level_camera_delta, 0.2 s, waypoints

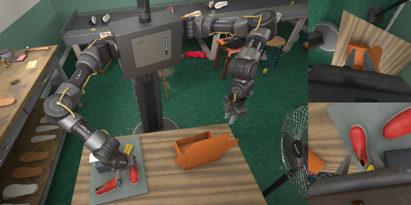R -184 856 376, 18 95 25, -97 22 -14, 58. L 311 682 519, 0 100 0, 26 0 -97, 26. Base. Camera 919, -6 72 69, 100 8 0

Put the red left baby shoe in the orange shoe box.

R500522500500500500500 L500500500 B500500500
